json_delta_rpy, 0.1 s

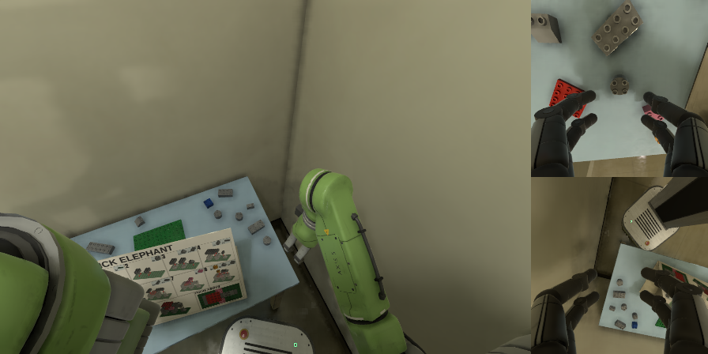R 344 -54 312, 0 0 -100, -77 63 0, 60, tips 18 -38 146, 18 37 147, -18 37 147, -18 -38 147. L 85 646 56, -8 -4 -100, 41 -91 0, 64, tips 18 40 147, 18 -40 147, -18 -40 147, -18 40 147. Base. Camera 103 14 931, 57 10 -81, 17 -99 0

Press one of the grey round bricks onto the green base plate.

{"left": {"position": {"x": 1.0, "y": 0.3, "z": -6.9}, "rotation": {"roll": 0.1, "pitch": 0.0, "yaw": 1.5}, "grip": 0.41, "thumb": {"thumb_x": 0.0, "thumb_y": -5.0, "thumb_z": 0.0}, "index": {"index_x": 0.0, "index_y": 5.0, "index_z": 0.0}, "middle": {"middle_x": 0.0, "middle_y": 5.0, "middle_z": 0.0}, "ring": {"ring_x": 0.0, "ring_y": -5.0, "ring_z": 0.0}}}
